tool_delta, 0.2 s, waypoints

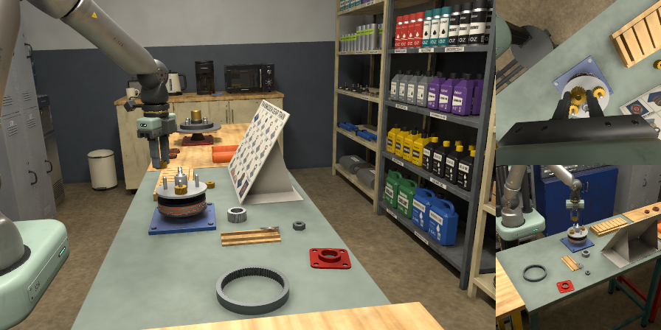R -238 260 1016, 0 100 1, 39 -1 92, 30. Base. Camera 1247, -1 26 96, 100 3 0

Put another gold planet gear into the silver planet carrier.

R489495509501500494470 B500499500
